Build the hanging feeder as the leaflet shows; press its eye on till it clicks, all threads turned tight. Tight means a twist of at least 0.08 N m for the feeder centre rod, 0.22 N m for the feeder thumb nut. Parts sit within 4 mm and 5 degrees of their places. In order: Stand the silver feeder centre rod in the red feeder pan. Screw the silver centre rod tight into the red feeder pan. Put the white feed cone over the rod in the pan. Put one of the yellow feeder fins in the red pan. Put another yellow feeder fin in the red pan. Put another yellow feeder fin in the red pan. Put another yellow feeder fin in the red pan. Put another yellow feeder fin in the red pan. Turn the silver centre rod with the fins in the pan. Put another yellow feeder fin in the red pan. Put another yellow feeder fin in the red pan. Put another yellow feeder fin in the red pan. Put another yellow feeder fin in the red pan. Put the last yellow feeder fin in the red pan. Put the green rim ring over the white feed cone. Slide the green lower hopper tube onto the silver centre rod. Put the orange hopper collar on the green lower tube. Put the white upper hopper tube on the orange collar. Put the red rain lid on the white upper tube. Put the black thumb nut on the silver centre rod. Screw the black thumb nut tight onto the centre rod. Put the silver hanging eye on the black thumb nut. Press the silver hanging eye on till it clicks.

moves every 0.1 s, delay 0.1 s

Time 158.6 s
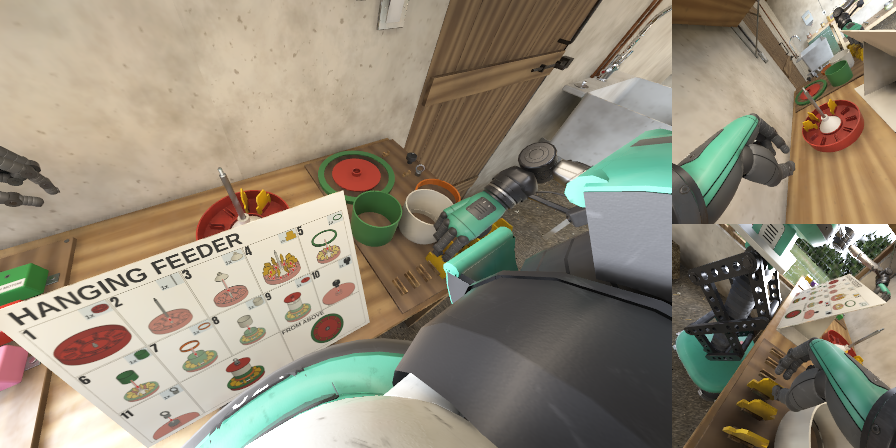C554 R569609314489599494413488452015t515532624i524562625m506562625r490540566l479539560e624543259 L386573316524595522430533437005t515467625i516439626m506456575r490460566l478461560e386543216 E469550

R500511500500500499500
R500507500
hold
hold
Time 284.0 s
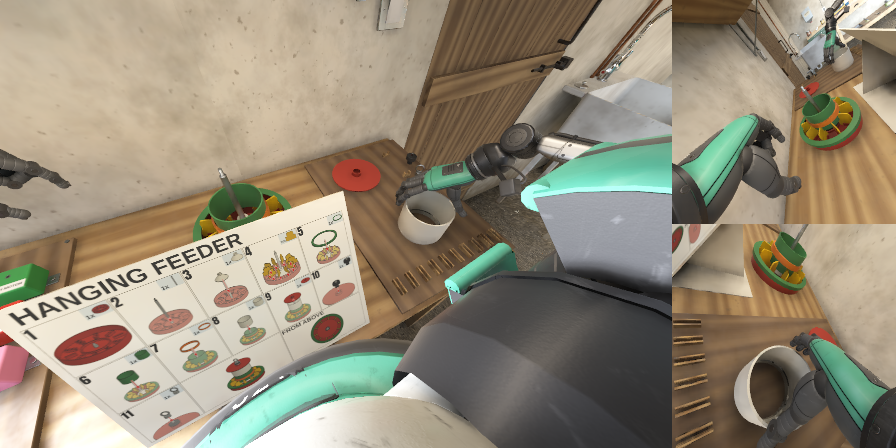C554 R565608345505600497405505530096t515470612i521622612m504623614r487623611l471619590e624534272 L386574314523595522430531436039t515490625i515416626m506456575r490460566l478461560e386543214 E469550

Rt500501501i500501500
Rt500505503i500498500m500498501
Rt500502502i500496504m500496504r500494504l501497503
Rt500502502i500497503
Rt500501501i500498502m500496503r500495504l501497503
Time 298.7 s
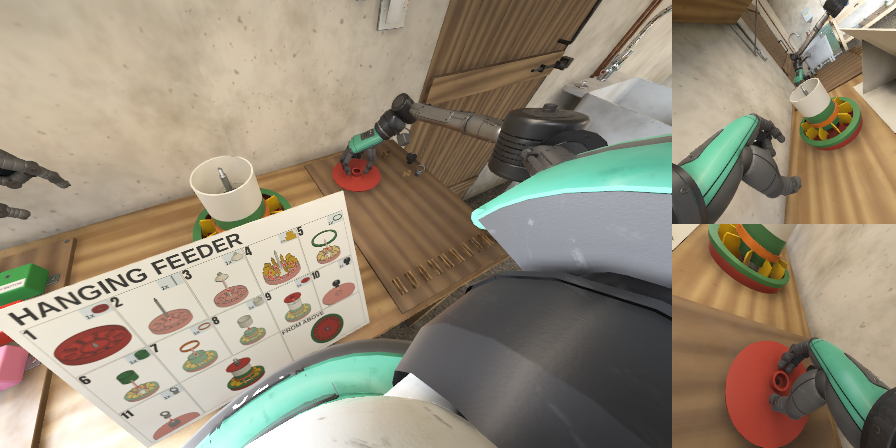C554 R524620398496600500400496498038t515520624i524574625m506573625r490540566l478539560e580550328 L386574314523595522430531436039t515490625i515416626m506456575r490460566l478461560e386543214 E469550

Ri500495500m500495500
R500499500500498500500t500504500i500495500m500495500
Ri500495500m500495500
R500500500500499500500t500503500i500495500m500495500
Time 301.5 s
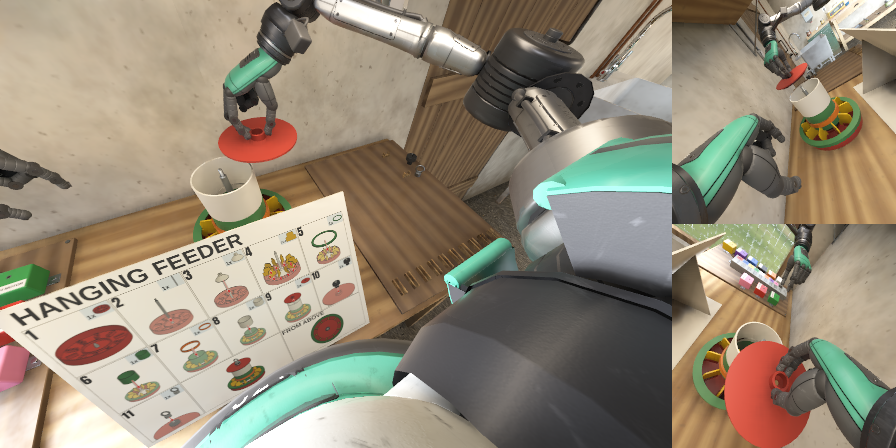C554 R462563355497600499403497474024t515527624i524566625m507566625r490543556l478542551e562531335 L386574315523595521430531436039t515490625i515416626m506456575r490460566l478461560e386543214 E469550

R467495467500496500500e479494502
R472499471500497500500e478497502
R481503480500497501500e486500501
R490507488500497501500
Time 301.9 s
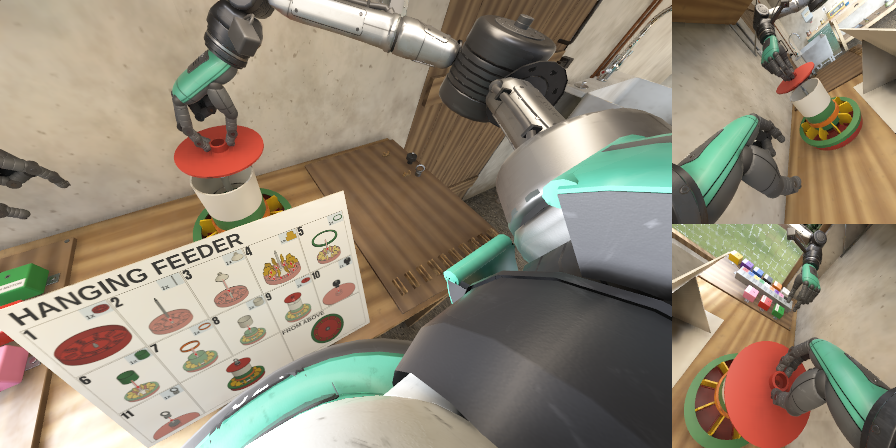C554 R450563343497600499405497469024t515527624i524566625m507566625r490543556l478542551e554529336 L386574314523595522430531436039t515490625i515416626m506456575r490460566l478461560e386542214 E469550

R496505495
hold
R500500500
hold
hold
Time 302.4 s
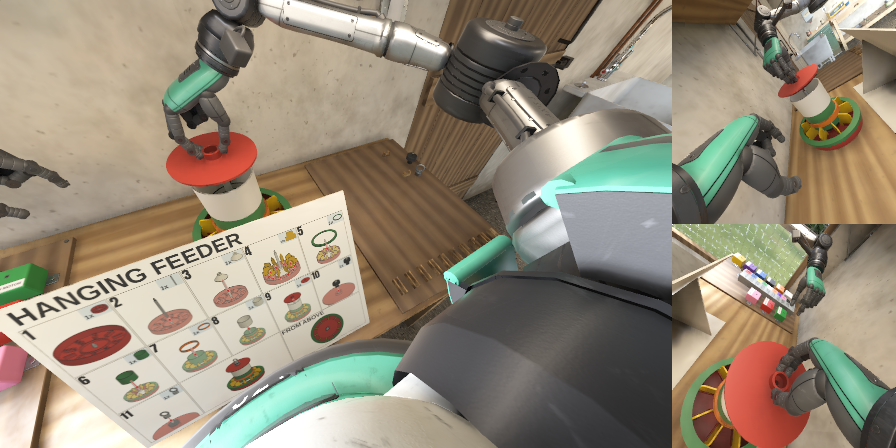C554 R449564342497600499405496468024t515527624i524566625m507566625r490543556l478542551e553530335 L386574314523595522430531436039t515490625i515416626m506456575r490460566l478461560e386542214 E469550

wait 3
Rt500518495i499490497m499491497
hold
hold
R501506500500500499500
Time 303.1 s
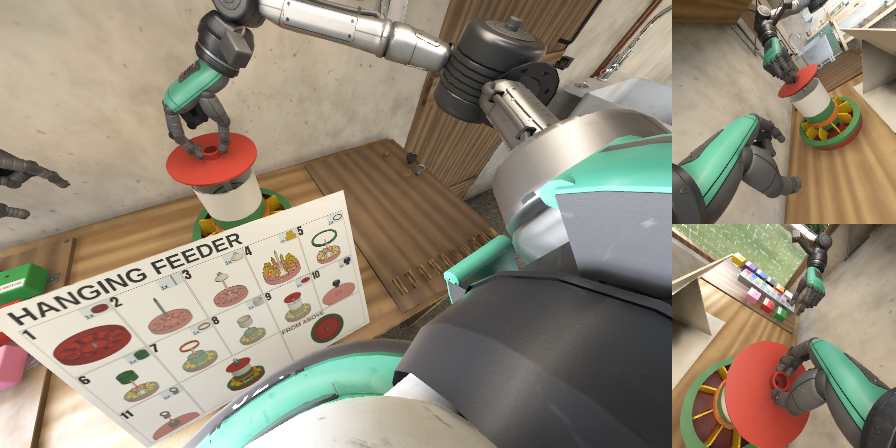C554 R449564342497600499405496468024t515527624i524566625m506566625r490543556l478542551e553530335 L386574314523595522430531436039t515490625i515416626m506456575r490460566l478461560e386542214 E469550

R501512499499500499500
R500513499
R500511500
R501510499
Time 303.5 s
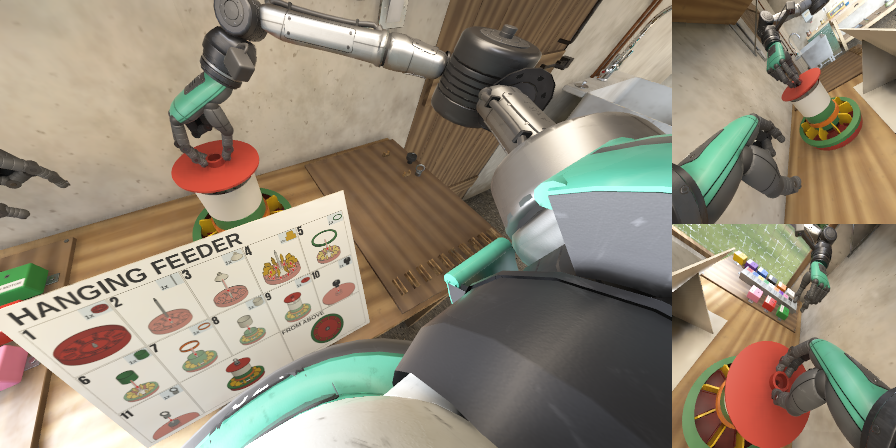C554 R449569341497600498405497468024t515527624i524566625m506566625r490543556l478542551e553532335 L386574314523595521430531436039t515490625i515416626m506456575r490460566l478461560e386542214 E469550

R501510499
R500508500
R500507500
R500504500
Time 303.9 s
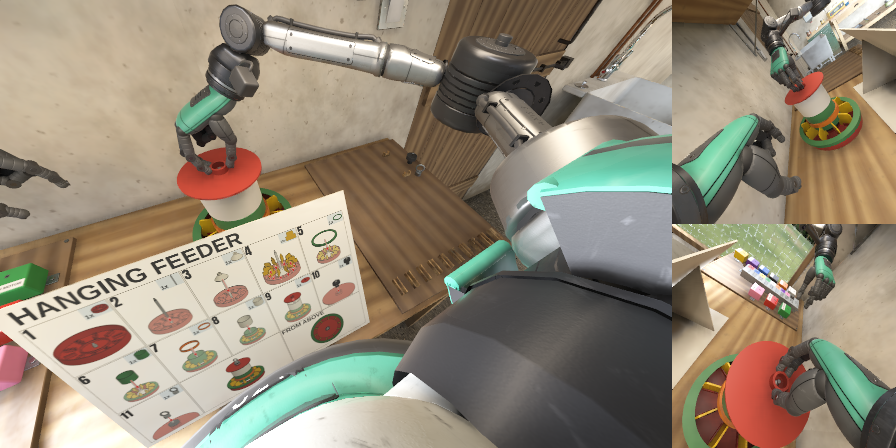C554 R449574341497600498405497468024t515527624i524566625m506566625r490543556l478542551e553534336 L386574314523595522430531436039t515490625i515416626m506456575r490460566l478461560e386542214 E469550

hold
hold
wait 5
R500500499500499500500t501509498i499495499m500495499
Rt500499500i500499500m500499500
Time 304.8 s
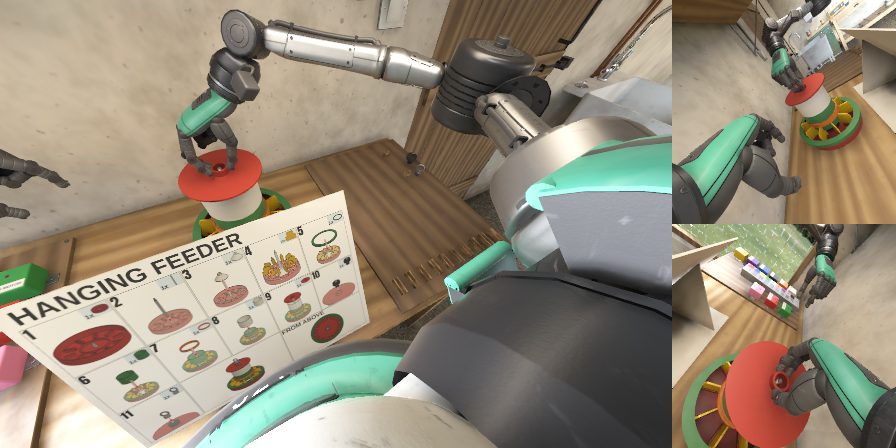C554 R449574341497600498406497467024t515526624i524566625m506566625r490543556l478542551e553534336 L386574314523595522430531436039t515490625i515416626m506456575r490460566l478461560e386542214 E469550

R500500500500499500500i500501500m500501500
R500498500500498500500t500499500i500502500m500502500
R500488500t500499500i500503500m500503500
R503478502500502500500t500498500i500503500m500503500
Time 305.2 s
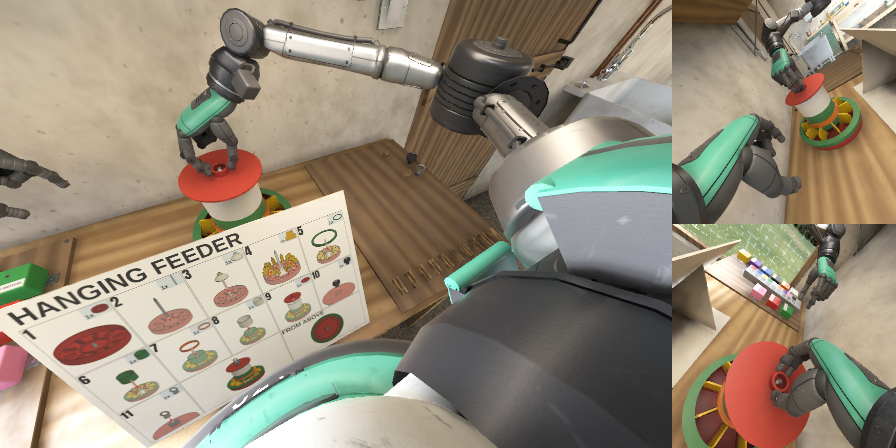C554 R449572341497600498406497465029t515524624i524568625m506568625r490543556l478542551e553534335 L386574314523595521430531436039t515490625i515416626m506456575r490460566l478461560e386542214 E469550

R516482510500511500500t500492500i500508500m500509500r500498504l500499503e518488499
R530493520500521500500t500492500i500509500m500509500r500499503e537489496
R540503526501527500500r500498507l501498506
R544508528501530500500m501503500r500500504l501499503
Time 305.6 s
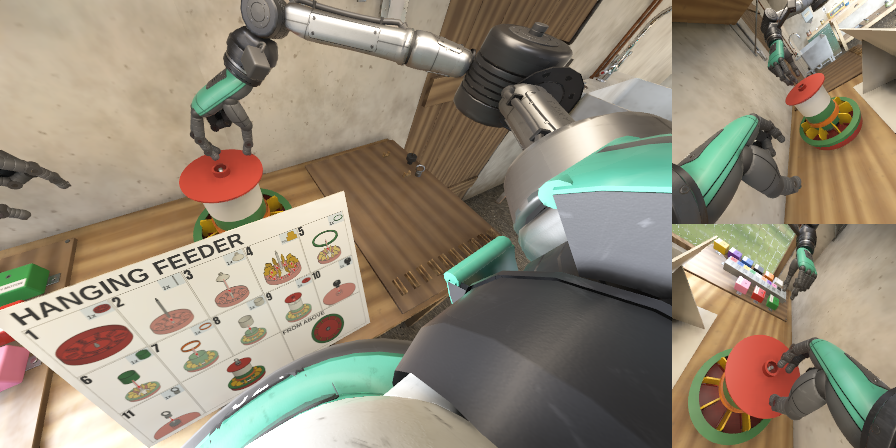C554 R460569349497600499400497492045t515517624i524577625m506577626r490542560l478540554e566531334 L385574315523595522430531436039t515490625i515416626m506456575r490460566l478461560e386543214 E469550

R544511529500531500500r500500504
R543512529500531500500i499500500r500500502l500500502
R542513528500530499500r500500502
R542513528500530499500r500500502
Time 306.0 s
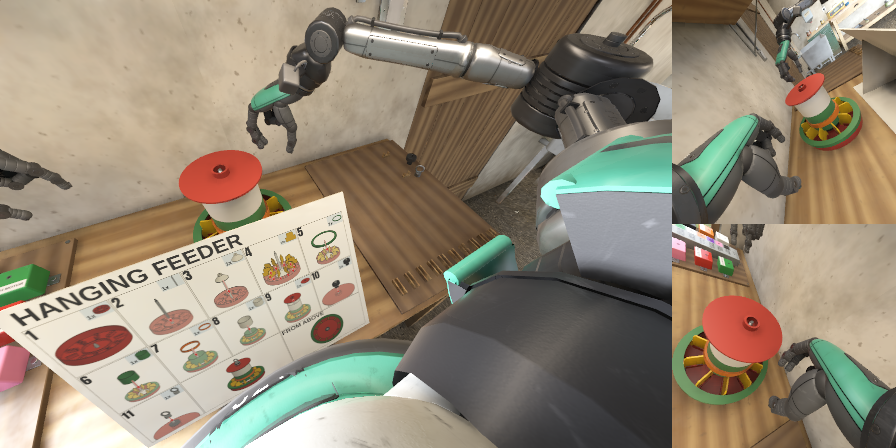C554 R479574362497600501408497538047t515516624i524578625m507578626r490541564l478540557e583532328 L386574315523595522430531436039t515490625i515416626m506456575r490460566l478461560e386543214 E469550

R543514529500530500500r500499501l500500502
R543515529500530500500r500499501e522500487
R542515529500530499500r500499501
R541515529501530499500
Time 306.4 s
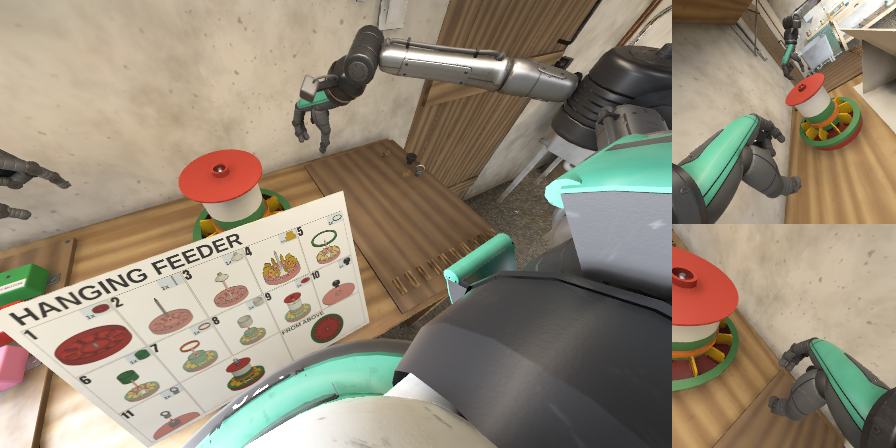C554 R498580375497600502434497575047t515516624i523578625m507578626r490540566l478540559e593532323 L386574314523595521430531436039t515490625i515416626m506456575r490460566l478461560e386543214 E469550

R541517528501530499500l501499500
R542519527500529500500
R542519527500529500500
R542520527500529499500
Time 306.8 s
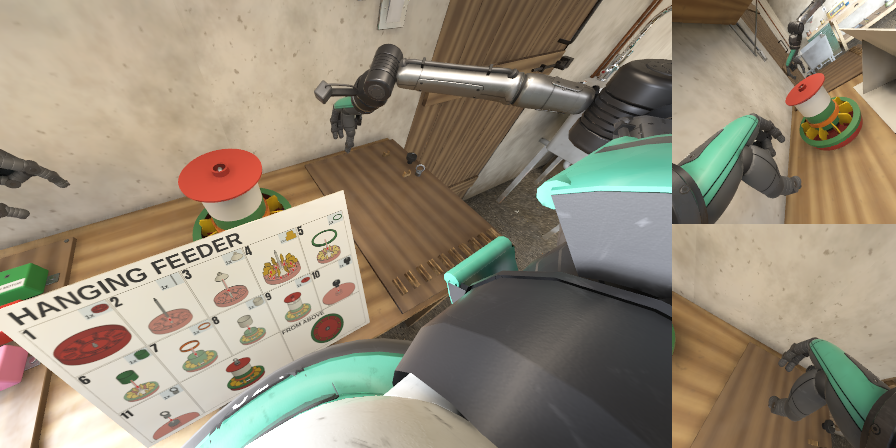C554 R516588387498600503474496596047t515516624i523578625m507578626r490540566l479539559e597534320 L386574314523595522430531436039t515490625i515416626m506456575r490460566l478461560e386542214 E469550

R543519526500529499500
R544518525500529500500
R545516524500529500500e498499502
R545515524500529499500
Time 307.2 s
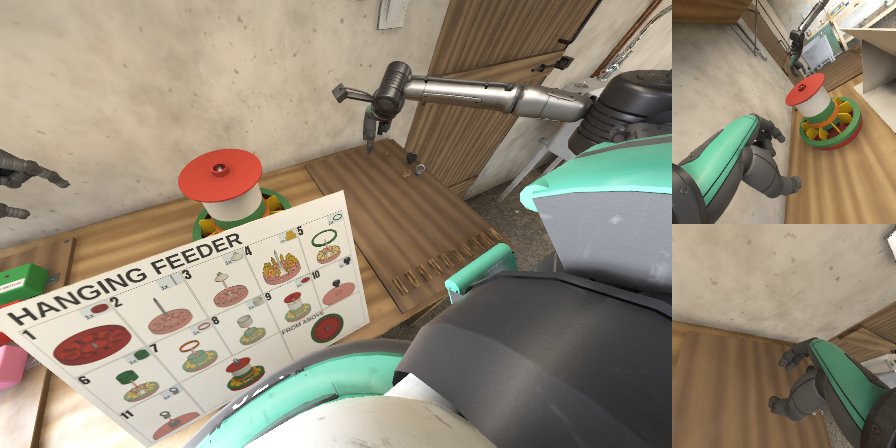C554 R536596398500600503517497598047t515516624i523578625m507578626r490540566l479539559e598535319 L386574314523595522430531436039t515490625i515416626m506456575r490460566l478461560e386542214 E469550

R545514524500530499500
R545515523500530500500
R546514524500529500500
R545514523500529500500
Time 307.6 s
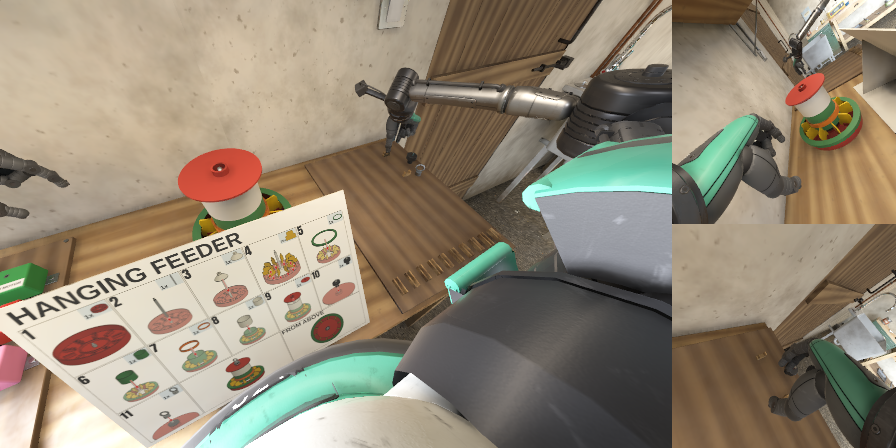C554 R556602409501600502559498581047t515516624i523578625m507578626r490540566l479539559e593537323 L386573314523595522430531436039t515490625i515416626m506456575r490460566l478461560e386542214 E469550

R542514521500528500500
R537514518500524499500
R528513513500518499500
R518510508500511500500
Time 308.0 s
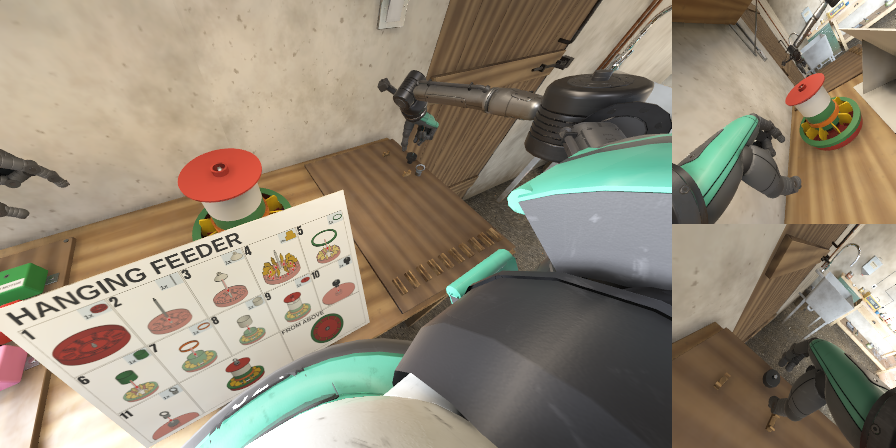C554 R572608417502600501584498555047t515516624i523578625m507578626r490540566l479539559e585540327 L386573314523595522430531436039t515490625i515416626m506456575r490460566l478461560e386542214 E469550

R508505504500505500500
hold
hold
hold
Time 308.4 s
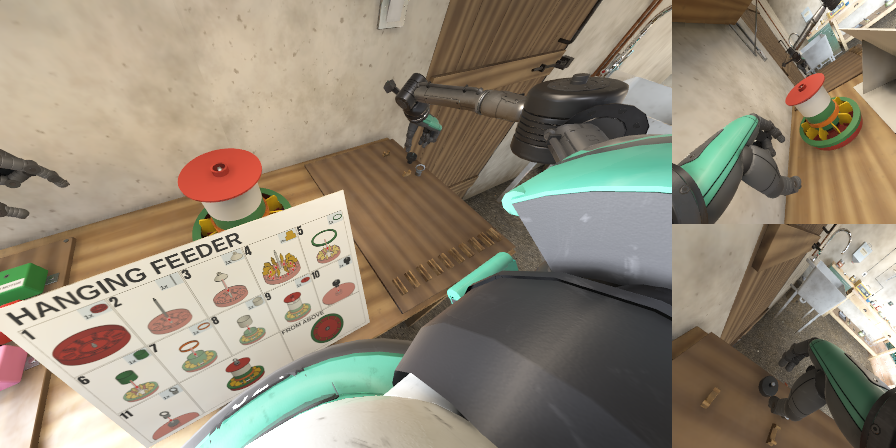C554 R574610418502600501586498551047t515516624i523578625m507578626r490540566l479539559e583541328 L386573314523595522430531436039t515490625i515416626m506456575r490460566l478461560e386542214 E469550

hold
R500500500
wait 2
R500509500500501500500
R500518500500502500500e492504502
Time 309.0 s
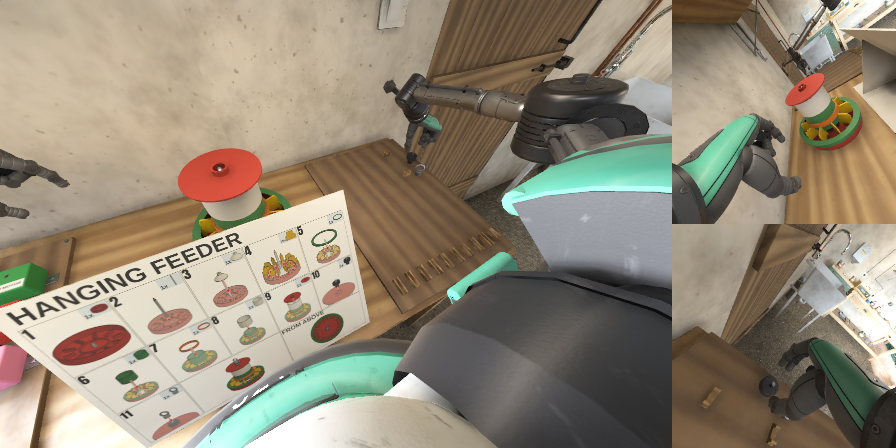C554 R574611418502600501586498550047t515516624i523578625m507578626r490540566l479539559e583541328 L386573314523595522430531436039t515490625i515416626m506456575r490460566l478461560e386542214 E469550

R500521500e491505503
R500519500
R500512500
R500503500
